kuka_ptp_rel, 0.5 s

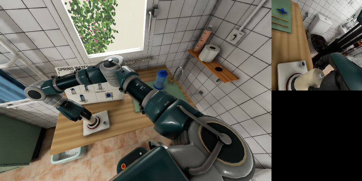R joints 85 -6 -99 66 111 -109 -141, 438 109 161, 0 0 -100, -82 -58 0, 41, tips 15 19 124, 24 75 125, 6 75 125, -10 43 56, -22 42 51. Torso joints 805. Base. Head -31 53. Camera 118 -38 658, 51 -31 -80, -51 -86 0

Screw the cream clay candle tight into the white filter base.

PTP_REL {A1 -1.18, A2 -0.10, A3 -0.39, A4 -0.70, A5 -0.86, A6 0.57, A7 -0.77}
GRIP(26.1)
